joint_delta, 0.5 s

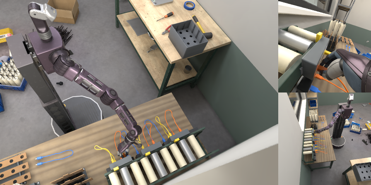R joints 47 38 97 40 83 71 -56, 173 -695 911, -6 -41 -91, -99 13 0, 9, tips 10 29 104, 20 50 106, 4 50 105, -9 36 47, -18 35 43. Torso joints 779. Base. Camera 29 -921 2232, 30 39 -87, 86 -50 8

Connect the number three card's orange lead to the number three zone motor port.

R501493500511502494496491t501507498i499496499m501496499r500500500l501499501 B500500500
